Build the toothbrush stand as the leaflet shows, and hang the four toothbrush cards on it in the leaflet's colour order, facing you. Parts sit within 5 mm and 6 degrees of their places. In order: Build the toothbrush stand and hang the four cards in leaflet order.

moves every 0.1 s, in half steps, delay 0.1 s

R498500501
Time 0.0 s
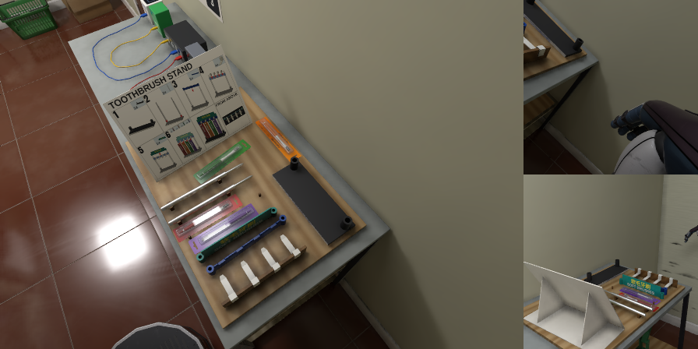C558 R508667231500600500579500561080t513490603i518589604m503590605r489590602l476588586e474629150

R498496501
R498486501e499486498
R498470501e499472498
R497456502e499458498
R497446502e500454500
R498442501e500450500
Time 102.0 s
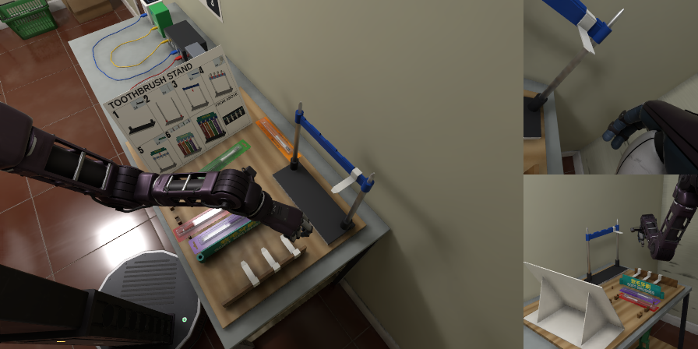C558 R507662313513598488596484475040t513513604i520566605m506565605r491534555l482533550e413637334

R455558465500542512500
R458558465498542511500
R459560467497540509500
R458560465497542509500
R458562465497542509500
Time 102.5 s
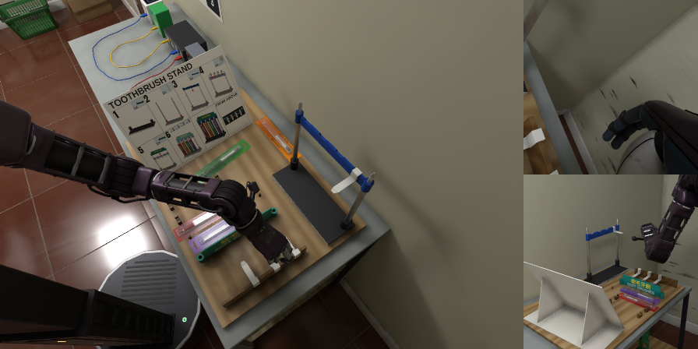C558 R497677304500599485583492445040t513513604i520566605m506565605r491534555l482533550e411636339

R458562465498542511500
R462558467497538509500
R464552471497534509500
R472540475495528508500
R476530482497520507500
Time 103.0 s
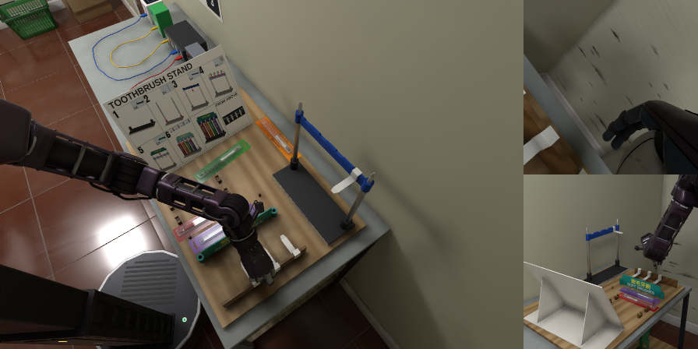C558 R487690296487598485562496422040t513513604i520566605m506565605r491534555l482533550e414635339

R486516490499512503500
hold
hold
hold
R497528499t500505500i500495500m500495500
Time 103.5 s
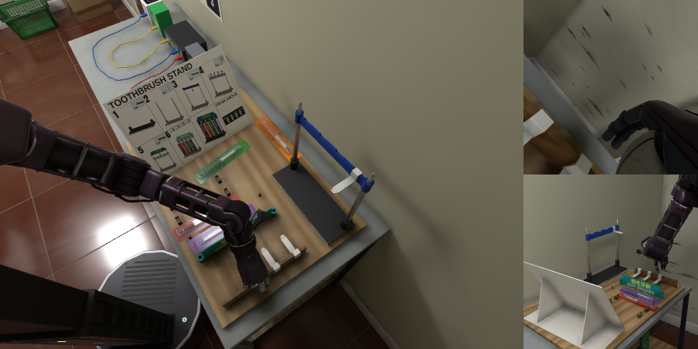C558 R485694294484598485556496417040t513513604i520566605m506565605r491534555l482533550e415635339

R497556499
R496560501t500505500i500495500m500495500
R498538501499500498500t500504500i500495500m500495500
R497516499t500504500i500495500m500495500
Rt500504500i500494500m500495500
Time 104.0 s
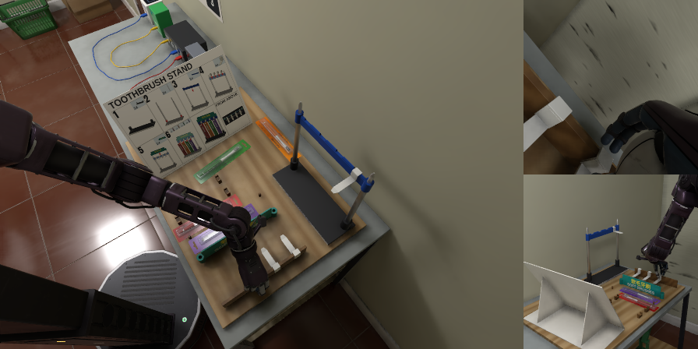C558 R485703294485598485556496417026t513519605i520558605m505558605r491534555l482533550e417635334

Rt500504500i500494500m500495500
Rt500504500i500494500m500495500
Rt500504500i500494500m500495500
Rt500504500i500494500m500495500
Rt500505500i500499500m499500500
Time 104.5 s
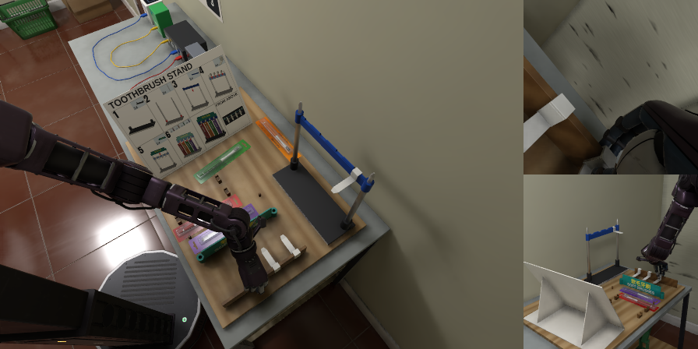C558 R485704294485598485556496417013t513525605i520551606m506551605r491534555l482533550e417635334

Rt500503499i499497499m500498499
Rt500509497i499494498m500496498r500500499l500500499
Rt501513496i498491497m500492497r500500497l500500498
Rt501514495i498490496m499492496
R497496502l501500498
R497490502r500500498l501500498
R497480502m500494497r500500498
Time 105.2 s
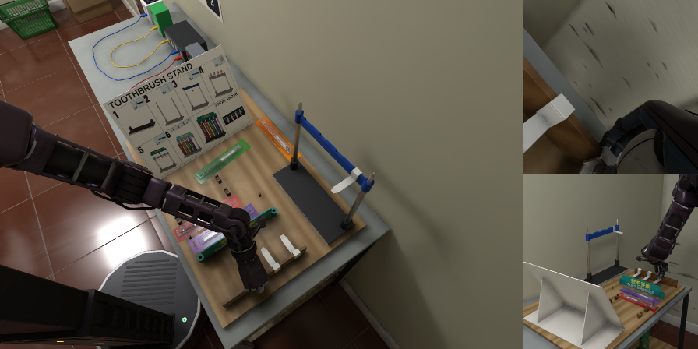C558 R485703294485598485556496417010t513527604i520549606m505550605r491534552l482533548e416635335

R498466504r500500498l500500498
R498458504
R497468502r500500498l500500498
R498484501
hold
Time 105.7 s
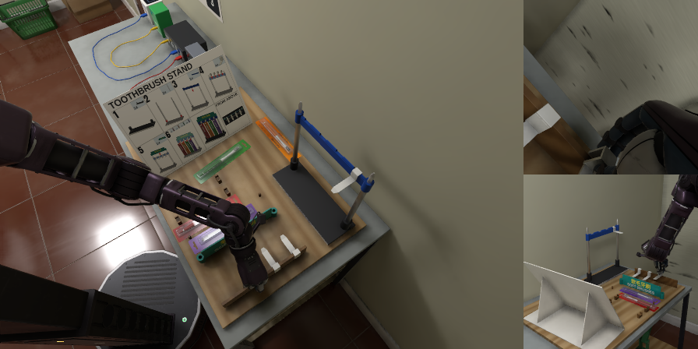C558 R485697294485598485556496417010t513526604i520549605m505550605r492533550l482533545e415635337

Rr500501499l500501499
hold
hold
R502474506500496500500
R507450514500490500500r500501499l500501499
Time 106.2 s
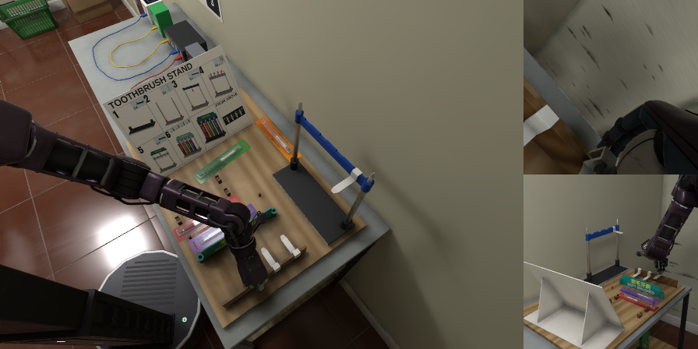C558 R485696294485598485556496417010t513526604i520549605m505550605r492534548l482534544e415635338

R521428532502478499500
R532420546503468501500
R542416556504460499500
R545414559503456498500r500501499
R544416560503456498500
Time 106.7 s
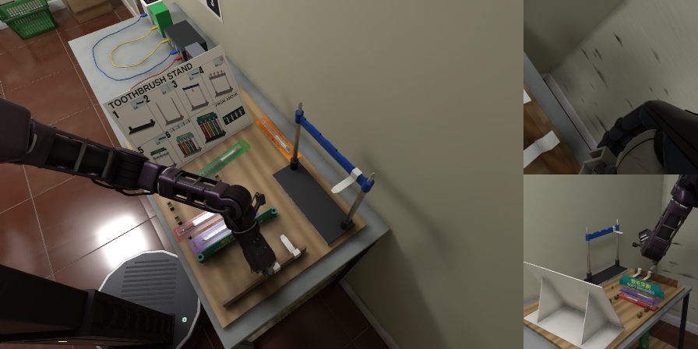C558 R492679303489598484573497432010t513526604i520549605m505550605r492535547l482535543e414634343

R543414558503456498500
R543418558504456499500
R545422559504456499500e534476519
R547426560502456499500e540466531
R548430562502456499500e544456543
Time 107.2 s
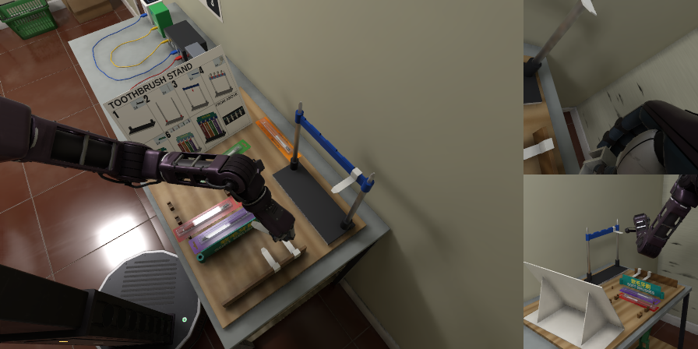C558 R503660317496599484593498462010t513526604i520549605m505550605r492536547l482535543e420629348

R548434562502454499500e546452544
R548438562502454499500e547450539
R548444562499456498500e545448533
R549448561499456498500e545452521
R549454561499456498500
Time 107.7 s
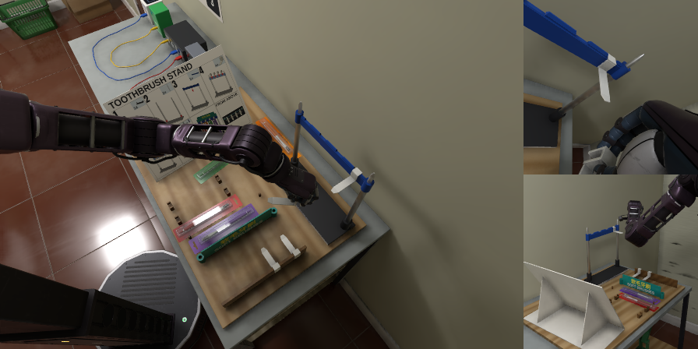C558 R516646332502599483600497498010t513526604i520549605m505550605r492536547l482535543e430618356

R550456563499456498500
R550460563499456498500
R550462563499456498500
R548464559499458498500
R545466559499460498500
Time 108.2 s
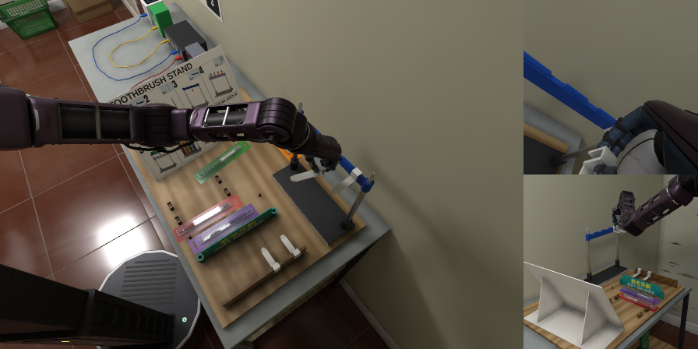C558 R528636347509598483594497534010t513526604i520549605m505550605r492536547l482535543e441610354

R541478552499466498500
R537492545499472498500
R528512532
R521522522502492499500
R509520511
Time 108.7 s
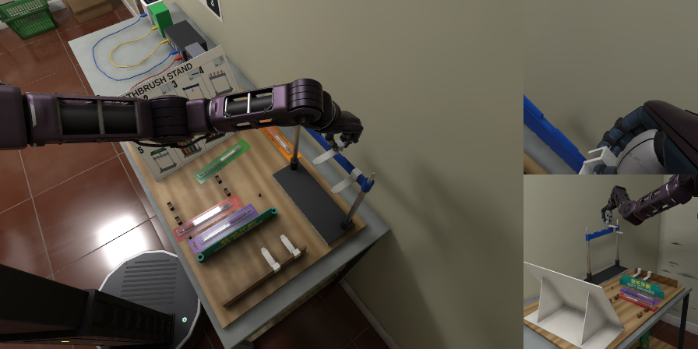C558 R538634358513598484584497554010t513526604i520549605m505550605r492536547l482535543e448602350

hold
hold
R496500501
hold
hold
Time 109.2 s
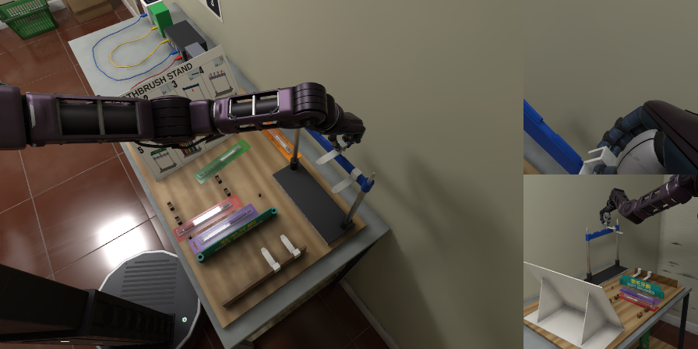C558 R539636359514598485584497555010t513526604i520549605m505550605r492536547l482535543e449602349

R496502501
R496506501
R496514501
R496520501
R496524498
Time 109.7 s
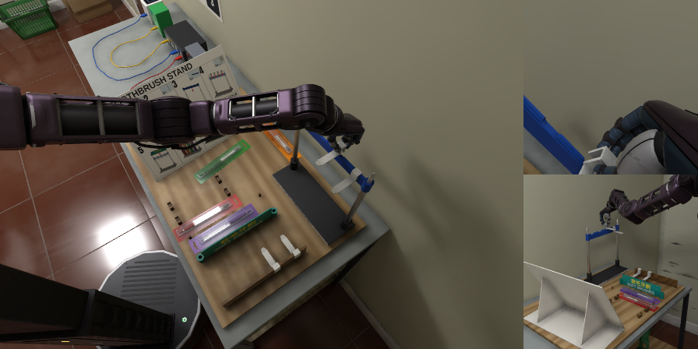C558 R539638359514598485584497555010t513526604i520549605m505550605r492536547l482535543e448603349

R498524497
R499522496
R499520496
R499518496
R499516498
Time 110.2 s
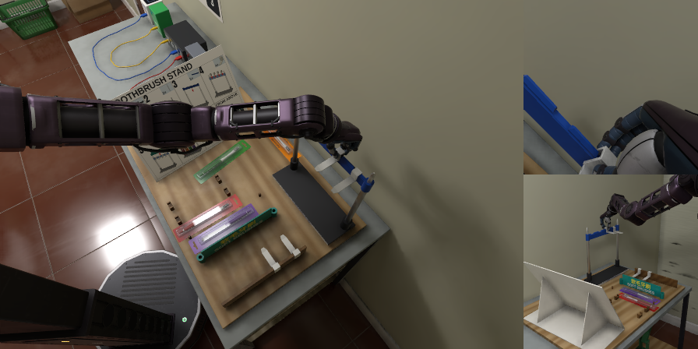C558 R539644358514598485584497555010t513526604i520549605m505550605r492536547l482535543e448604347

R497506499
hold
R496500501
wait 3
R497498499t501507498i499496499m500497499
R497496499t501500500i500499500m500499500
Rt500498500i500502500m500502500
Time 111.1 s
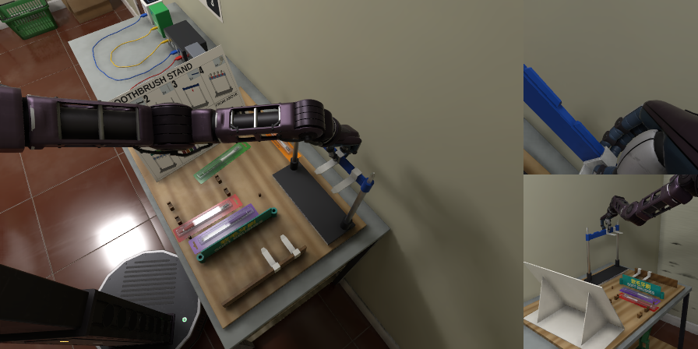C558 R539645358514598485584497555012t513525604i520549606m506550605r492536547l482535543e448604347

R496494501t500496500i500504500m500504500
R496482501t500490500i501513500m500512500r500500501l500500501
R493466497t500488500i500515500m500514500r500498505l501498502
R481454489505500492500t500492500r500499504l501498504
R463454476509500485500m500505500r500498504l500499503
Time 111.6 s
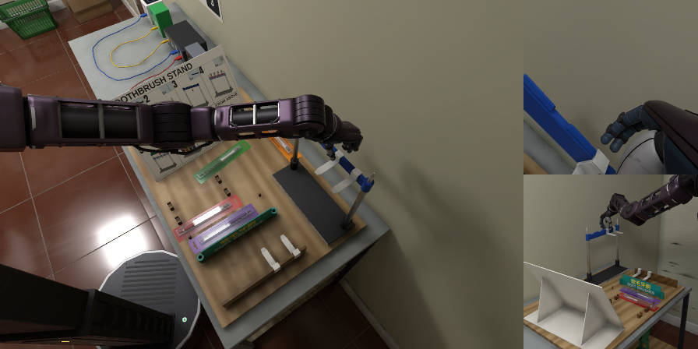C558 R539640357515598486584495555038t513514604i520565606m506564605r492534550l482533545e447605348

R444466465515498476500r500499504e441556527
R432480458517500475500r500500504l500500503
R431496457517500475500
R441504460515500479500
R455506467511500483500l500500501
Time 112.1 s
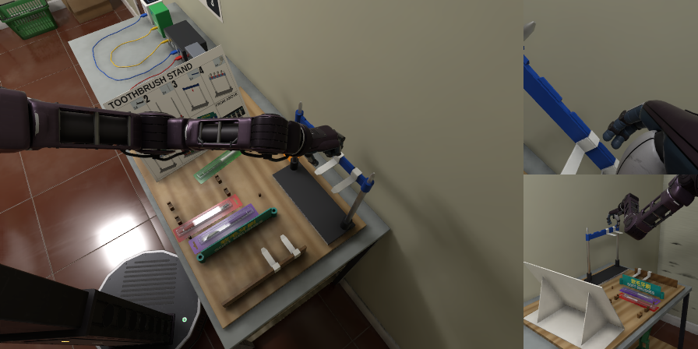C558 R525635349534594499580472553040t512513604i520566606m506566605r492534555l482533549e432619353

R468504476507500488500l500500501
R480502487
hold
hold
hold
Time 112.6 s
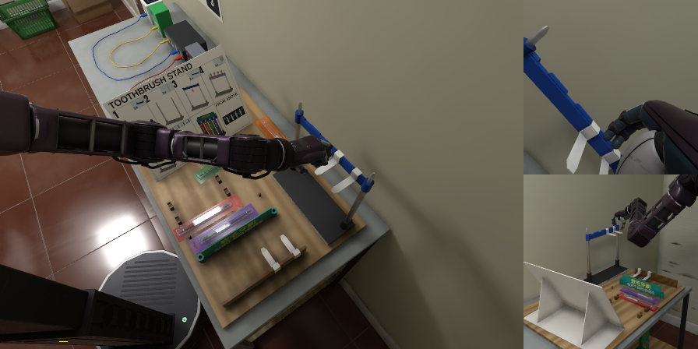C558 R522636346538592501579466552040t513513604i520566606m506566605r492534555l482533550e428622352

B499499496
B497497483
B493494466
R499500496502500499500 B489492450
B487490439
B486489434
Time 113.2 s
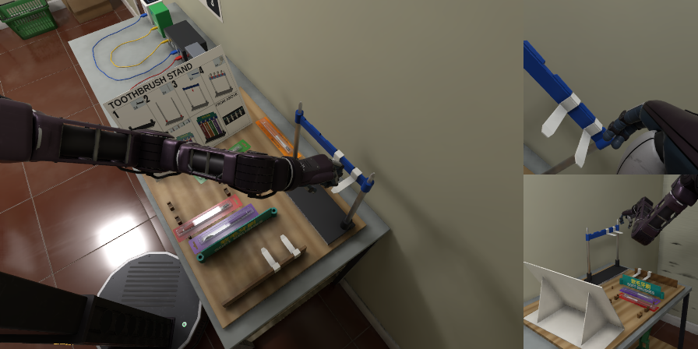C558 R528636324539592497584466543040t513513604i520566606m506566605r492534555l482533550e438622337

B486489434
B487490439
B489492450
B493494467
B497497486
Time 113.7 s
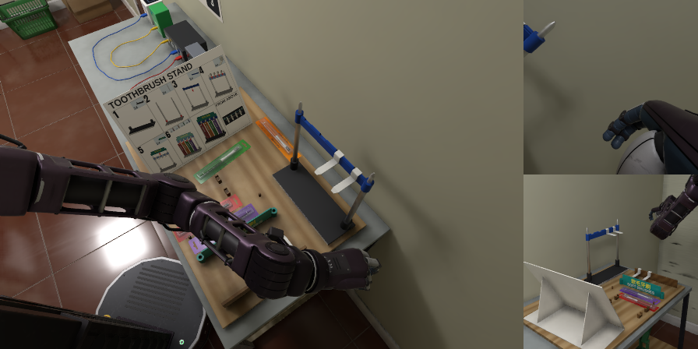C558 R535636278537592490591466524040t513513604i520566606m506566605r492534555l482533550e448622313

hold
hold
hold
hold
hold
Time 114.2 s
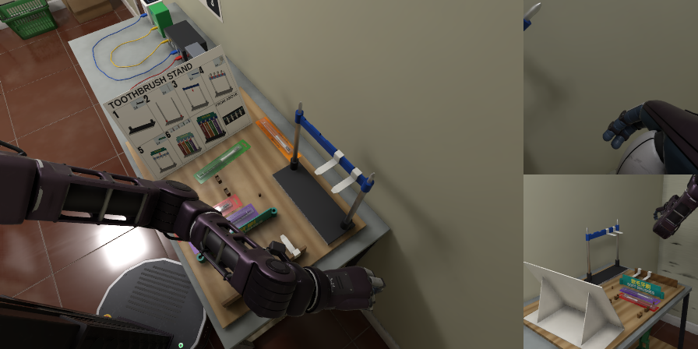C558 R535636277537592489591466524040t513513604i520566606m506566605r492534555l482533550e448622313

hold
hold
hold
hold
R498500504501502502500
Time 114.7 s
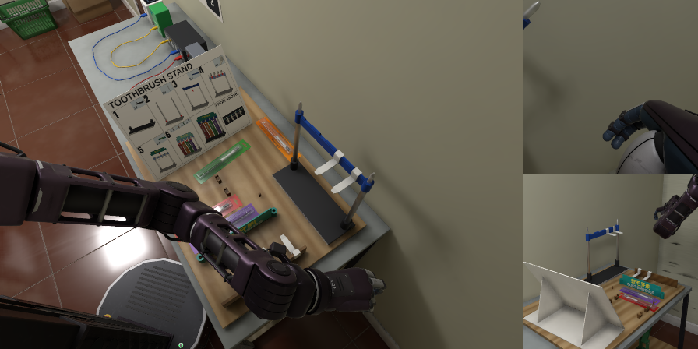C558 R535636277537592489591466523040t513513604i520566606m506566605r492534555l482533550e448622313

R499504510505504504500e498502497
R502508518509506506500e496506493
R502514525513510508500e493510490
R502518532517514511500e490510492
R502522539519518514500e488512489
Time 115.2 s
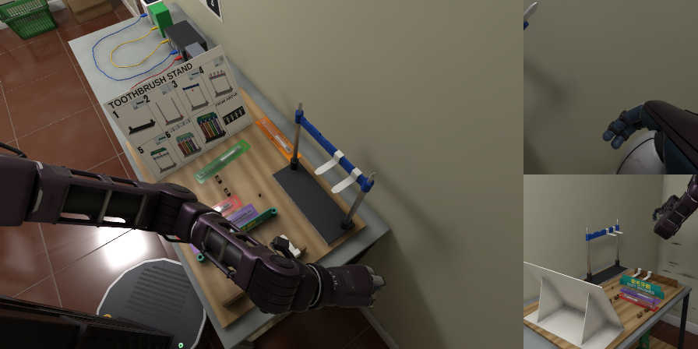C558 R535638280532594493594469517040t513513604i520566606m506566605r492534555l482533550e447624312

R502528547521522515500e484514487
R499534550521526515500e483516485
R498542552521530515500e480518484
R493548552521534515500e479520483
R490554554523538514500e478520481
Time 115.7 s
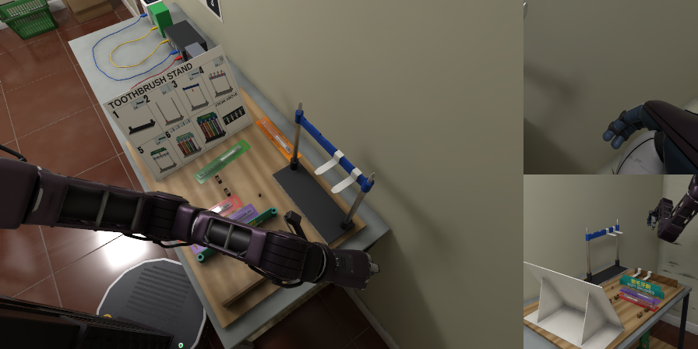C558 R535647291520598504598480493040t513513604i520566606m506566605r492534555l482533550e442628309

R486560555522540512500e475520480
R482564553520542509500e474520479
R477568549518544505500e471520478
R472572545517544501500e470520476
R469574540518544498500e469518475
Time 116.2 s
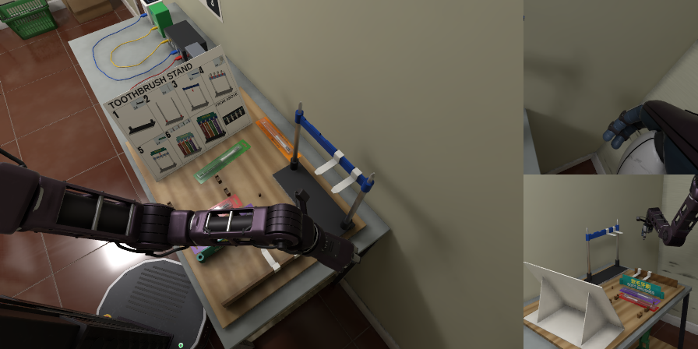C558 R532662304515598514590492458040t513513604i520566606m506566605r492534555l482533550e436633304

R465572535516540495500e470518476
R462572530516538492500e470516476
R459568525515534490500e471514478
R458562520514532488500e473512477
R458558516512528490500e476510478
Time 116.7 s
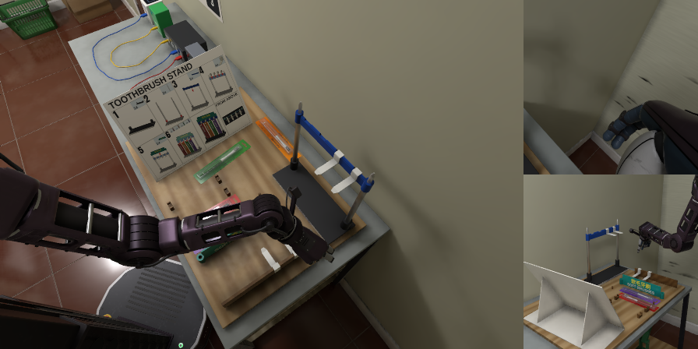C558 R524679311526595519573494432040t513513604i520566606m506566605r492534555l482533550e428637299

R460554512512524490500e478510481
R465546509511520491500e482508483
R467538505509516492500e484506487
R472528504507512493500e488504489
R478522503506510494500e490502492
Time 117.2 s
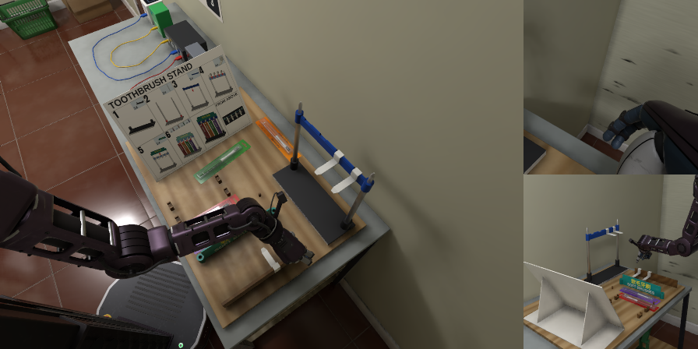C558 R516690313537591522559495419040t513513604i520566606m506566605r492534555l482533550e424639295

R486512504504506495500e497502495
R494506502
hold
hold
R498498501
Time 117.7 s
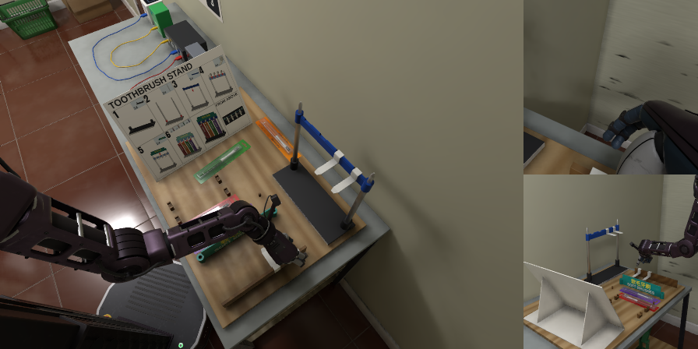C558 R514693314540589522556496417040t513513604i520566606m506566605r492534555l482533550e423639294

hold
R498510501t500505500i500495500m500496500
R498542501
R498564501i500495500m500496500
R498556501501500502500t500504500i500494500m500496500
R498534501t500504500i500494500m500496500
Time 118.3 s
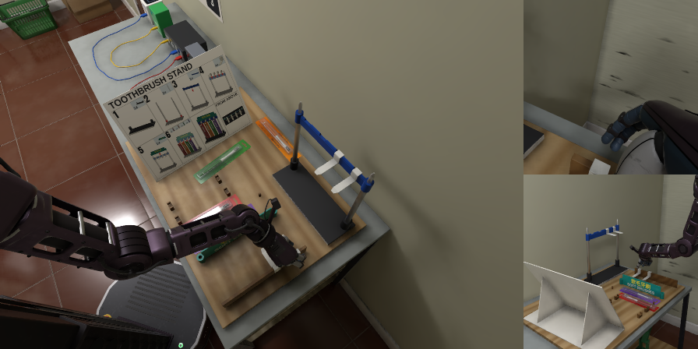C558 R514701314540589522556496417031t513517604i520561606m506561605r492534555l482533550e426638297

Ri500494500m500496500
Rt500504500i500494500m500496500
R497498499t500504500i500494500m500496500
Rt500504500i500494499m500496500
Rt500504500i500499499m500496500
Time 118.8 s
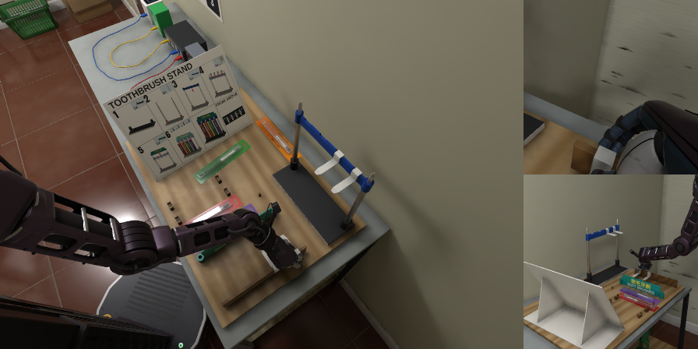C558 R514703314539589523556497417018t513523604i520552606m506555605r492534555l482533550e426638297

Rt500504500m500496500
Rt500504500m500496500
Rt500501500m500499500
Rt500505499i499497500m500498499
Rt501510496i499494498m499495497r500500498l501500498
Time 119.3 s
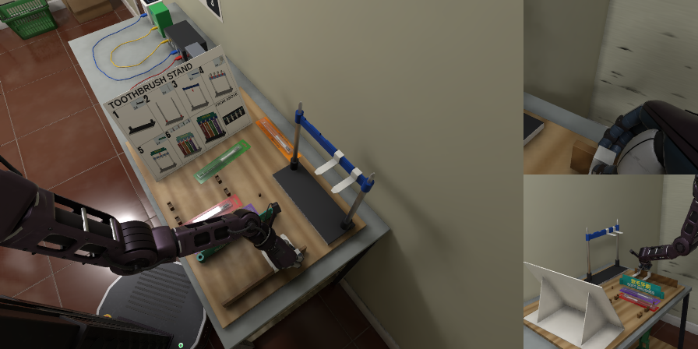C558 R514703314539589523556497417013t513526605i520552605m506552606r492534555l482533550e426638297

Rt501514495i499492498m499493497
R498496501r500500498
R498488501t501513496r500500498l500500498
R498476501i499492497m500493497r500500498
R498462501r500500498l500500498
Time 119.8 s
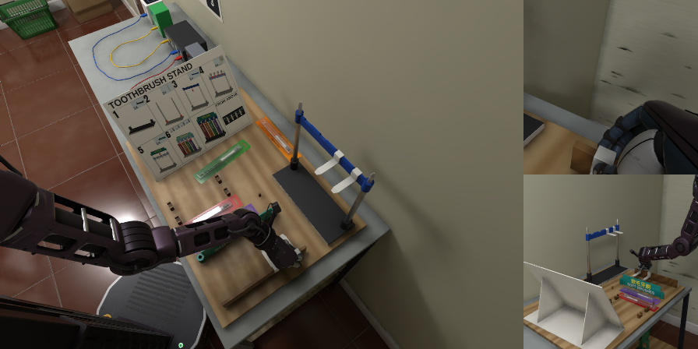C558 R514702314539589523556497417010t513528604i520551605m505551605r492534552l482533547e426638297

R498460501r500500498l500500498
R497474502
Ri498494498r500500498l500501498
R498498501
Rr499501498
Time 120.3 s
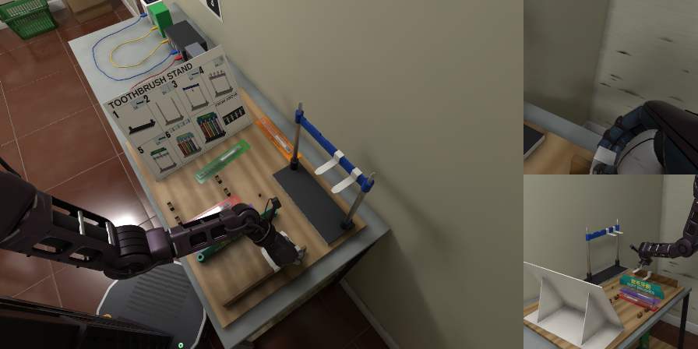C558 R513697314539589523556497417010t513527604i520550605m505551605r492534549l482534544e424639296

hold
hold
R498474504499496498500
R498446508495492496500r500501499l500501499
R497416521491482494500
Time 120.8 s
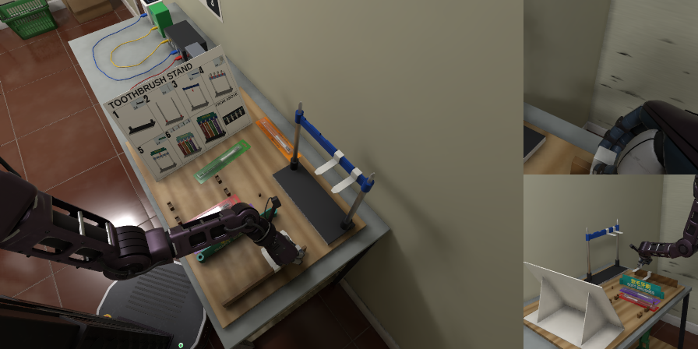C558 R514692314539589523558495419010t513527604i519551605m505551605r491535548l482534543e422639294

R496400534486472490500e489502469
R494388542482464488500
R495388544481462486500
R496388545481460486500
R498390544482462488500e524488468
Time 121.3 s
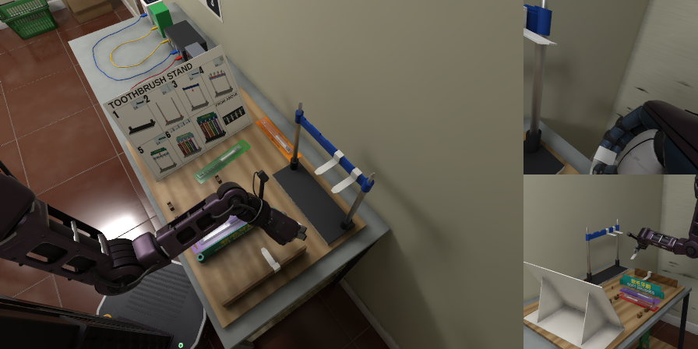C558 R513667323542588522576479439010t513527604i519551605m505550605r491536547l482535543e421639287

R499390546483460489500
R500398548485460491500
R504406550488458493500
R507414551490458495500
R511424553493456500500e566464481
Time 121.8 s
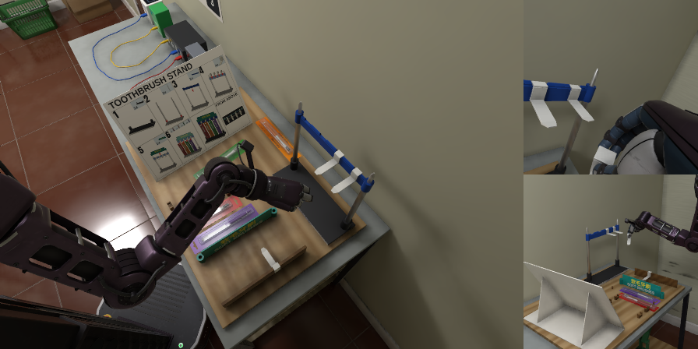C558 R514644334540588525590468469010t513527604i519551605m505550605r491536547l482535543e431634282

R513436553493456504500e570460483
R516450554498456508500e571456487
R521462553499456510500
R523474554502458513500
R525482553502458518500
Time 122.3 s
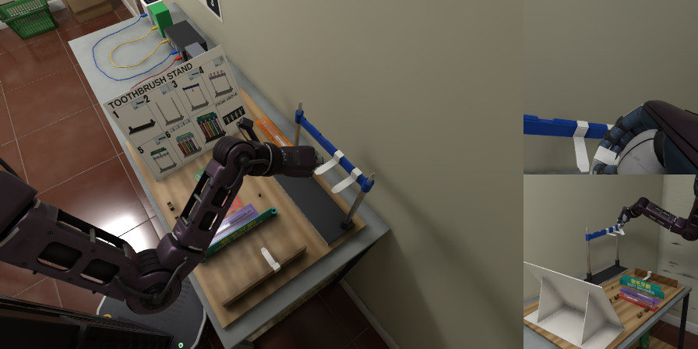C558 R518633347524591534596473504010t513527604i519551605m505550605r491536547l482535543e447625280

R525490553503460519500
R527492552504460521500
R527492552504462521500
R528492551506462520500
R528494551505462518500
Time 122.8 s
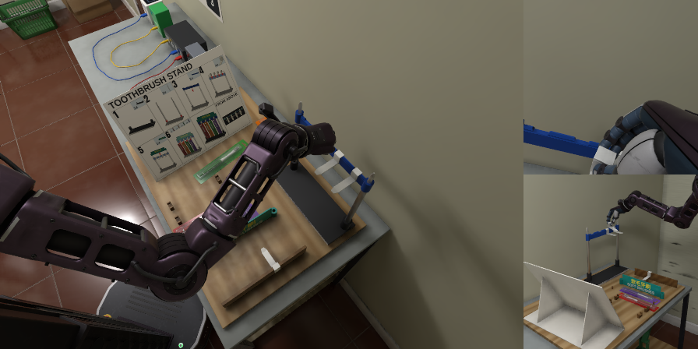C558 R523631360496592539593489535010t513527604i519551605m505550605r491536547l482535543e460612285

R527494549504464517500
R526502543503470515500
R524510537503478512500
R520524527503486508500
R515526519
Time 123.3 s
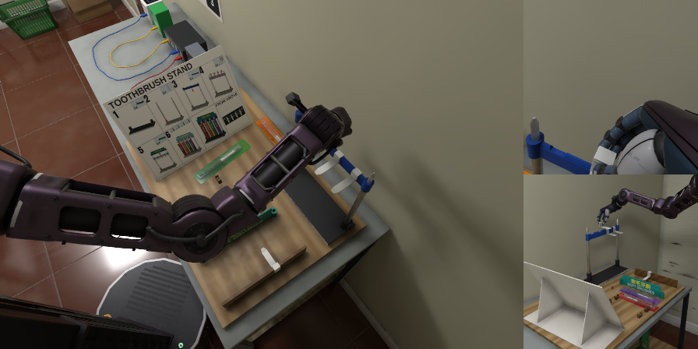C558 R529632370477589538583498555010t513527604i519551605m505550605r491536547l482535543e467603298

R508522509
hold
hold
hold
R496498501
hold
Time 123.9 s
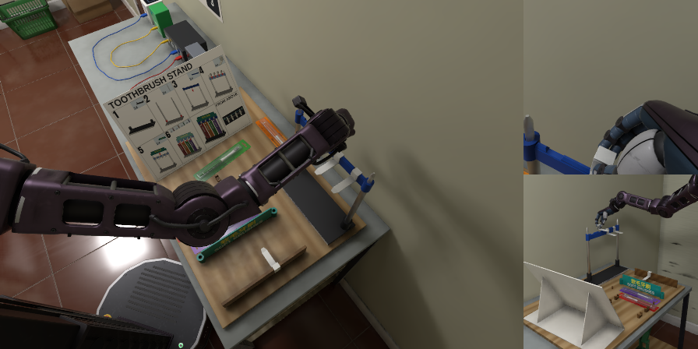C558 R530635371477589538583498556010t513527604i519551605m505550605r491536547l482535543e467603301

R496500501
R497504499499498503500
R497510499
R497516499
R497522499
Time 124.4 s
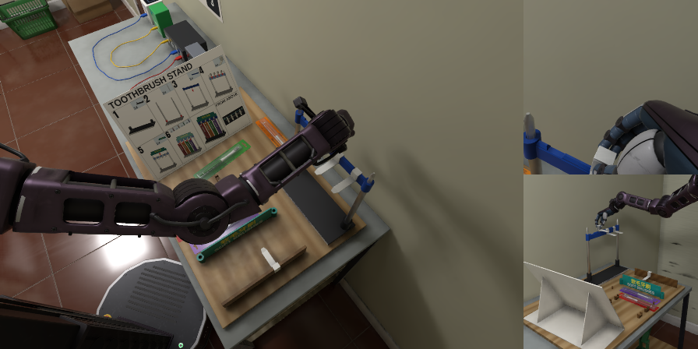C558 R530637371475589538582499557010t513527604i519551605m505550605r491536547l482535543e467603302

R497522499
R499522498t500514496i500494498
R499522496
R498520494
R498520497
